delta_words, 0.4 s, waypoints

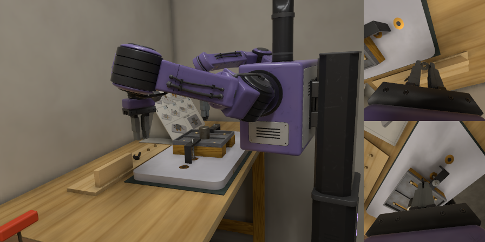R 85 219 1230, -1 100 -1, 90 1 44, 3. L -145 226 934, -1 100 0, -81 -1 -59, 21. Base. Camera 363, -1 20 98, 100 6 0

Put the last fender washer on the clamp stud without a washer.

R right 38 down 12 ccw 10 close 3 L right 118 down 1 away 48 tipaway 0 close 21 B500500500
